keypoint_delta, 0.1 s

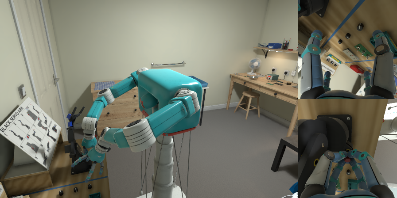R -351 695 836, -14 99 0, 87 12 -48, 8, tips 0 -10 122, 9 0 123, 0 12 123, -12 0 122. L -309 662 687, -55 82 -17, 79 57 23, 126, tips 0 73 123, 73 0 123, 0 -73 123, -73 0 123. Base. Camera 1595, 0 38 93, 100 0 0

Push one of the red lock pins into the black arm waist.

R500500499508502496494500504t499509495i486505491m495480488r520505489 L500500500t500500500i500500500
